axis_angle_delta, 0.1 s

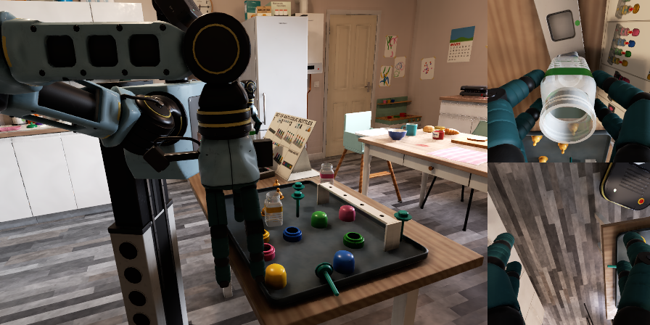R 291 -449 294, 0 0 -100, -34 94 0, 112, tips 19 -66 131, 19 66 131, -19 66 131, -19 -66 131. L 119 684 203, 0 0 -100, 88 47 0, 48, tips 19 31 131, 19 -33 131, -19 -32 131, -19 32 131. Base. Camera 374 -766 492, -19 94 -29, 98 18 -5

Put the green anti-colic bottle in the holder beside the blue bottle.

right position: 0.0 0.0 0.0; thumb: 0.0 0.0 0.0; index: 0.0 0.0 0.0; middle: 0.0 0.0 0.0; ring: 0.0 0.0 0.0
left position: -4.2 4.1 -3.6; rotation: 0.08 0.04 1.00 7.5; gripper: 3.3; thumb: 0.0 -1.9 -0.5; index: 0.0 3.0 -1.0; middle: 0.0 2.9 -0.9; ring: 0.0 -2.9 -1.0
base: 0.0 0.0 0.0
